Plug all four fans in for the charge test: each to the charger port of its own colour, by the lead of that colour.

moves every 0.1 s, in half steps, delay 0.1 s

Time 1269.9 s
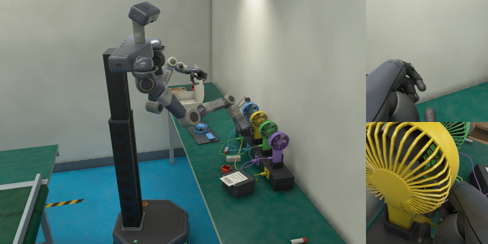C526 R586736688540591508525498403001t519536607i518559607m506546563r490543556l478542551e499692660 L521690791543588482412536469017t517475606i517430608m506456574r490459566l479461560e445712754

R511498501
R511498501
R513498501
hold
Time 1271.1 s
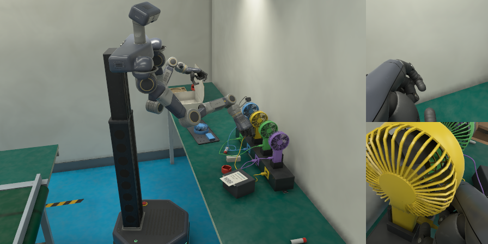C526 R587735688540591509527498404002t519535607i518559607m506546563r490543556l478542551e499692660 L521690791543588482412536469017t517475606i517430608m506456574r490459566l479461560e445712754

R482486495t500495500i499505500
R473478493t499493499i499506500m500499505r500498504l501499504
R467472493t499495500m500499506r500499504l501499503
R467474493t499497500m500500506r500498507l501498506e491510482
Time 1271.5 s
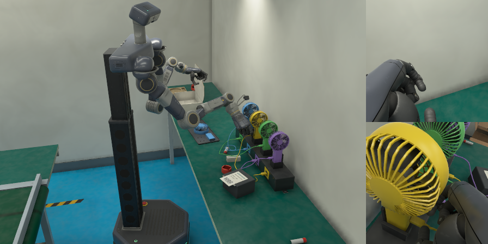C526 R582731687540591509527498404012t518528606i517566607m506544566r490542559l478541553e496694657 L521690791543588482412536469017t517475606i517430608m506456574r490459566l479461560e445712754

R471476494m500500506r500500504l500499503
R482486495m500499505r500500504
Rm500499504r500500502l501500502
Rr500500502l501500502
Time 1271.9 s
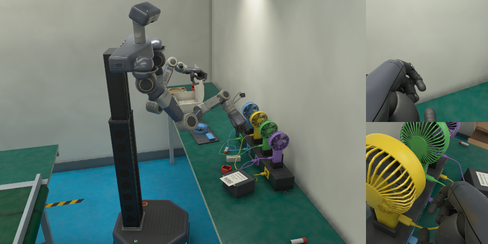C526 R578728686540591509527498404013t518527607i517566607m506544572r490541563l478539556e495696655 L521690791543588482412536469017t517475606i517430608m506456574r490459566l479461560e445712754

Rm500500501
R495498497t499496500i499504501r500499501l500500502
R477488492502494499500m500500501r500499501
R454476484504486499500i499504500
R429468477504478499500t500497500i500503500r500500501
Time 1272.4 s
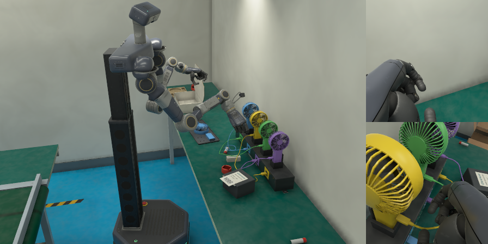C526 R577727686539591510528498404017t517525607i517569608m506544574r490540565l478539559e493697653 L521690791543588482412536469017t517475606i517430608m506456574r490459566l479461560e445712754

R415464470502470499500t500496500i500503500
R416466468501464498500i500503500
R423472470501460498500t499497500i499503500
R430476472502456499500t499497500i499504500
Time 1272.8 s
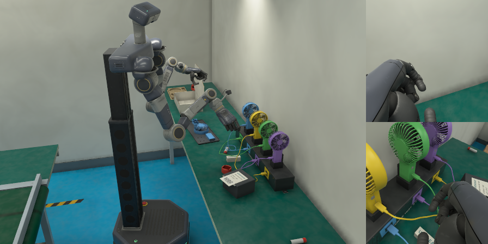C526 R560720680537591520548500412023t517521607i517573608m506544574r490540566l478539560e476706645 L521690791543588482412536469017t517475606i517430608m506456574r490459566l479461560e445712754

R436480472500456500500t499497500
R440482473499456498500t500496501i500504500
R442484473499454498500i500503501
R442486473500454500500t499496504i499504504
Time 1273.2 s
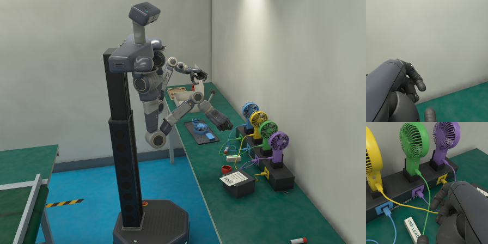C526 R546715675529590532574500433028t516517607i516577608m506544574r490540566l478539560e451712647 L521690791543588482412536469017t517475606i517430608m506456574r490459566l479461560e445712754

R447486474500456500500t499496505i499504506
R454488476499460498500t499496505i499503505
R461492480499466498500t500497504i500503505
R469494486500474500500t500496505i500503504
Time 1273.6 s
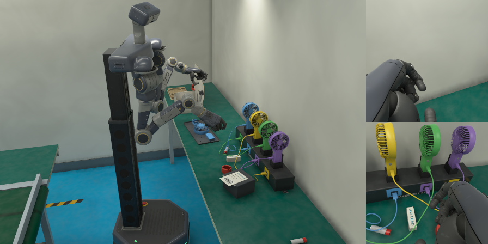C526 R533712669517590541593500463037t515511613i515583614m506544574r490540566l478539560e435711660 L521690791543588482412536469017t517475606i517430608m506456574r490459566l479461560e445712754

R478496490500482500500i500502503
R488498493500490500500
hold
hold
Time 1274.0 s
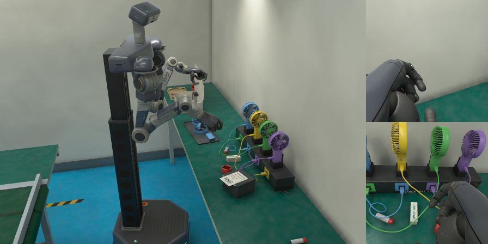C526 R529711667512590542597500474041t515508617i515585618m506544574r490540566l478539560e435711661 L521690791543588482412536469017t517475606i517430608m506456574r490459566l479461560e445712754

hold
hold
hold
hold
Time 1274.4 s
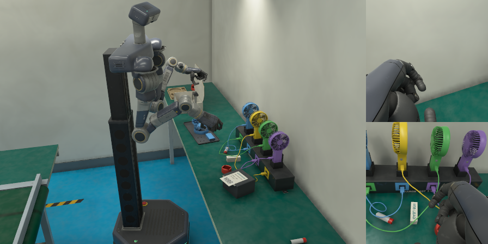C526 R529711667512590542597500474041t515508617i515585618m506544574r490540566l478539560e435711661 L521690791543588482412536469017t517475606i517430608m506456574r490459566l479461560e445712754

hold
hold
hold
hold
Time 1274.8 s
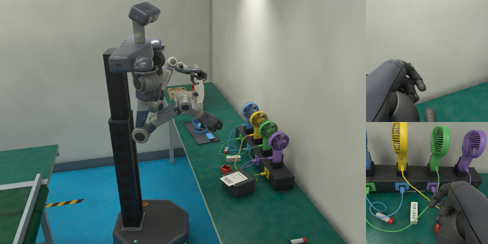C526 R529711667512590542597500474041t515508617i515585618m506544574r490540566l478539560e435711661 L521690791543588482412536469017t517475606i517430608m506456574r490459566l479461560e445712754

done
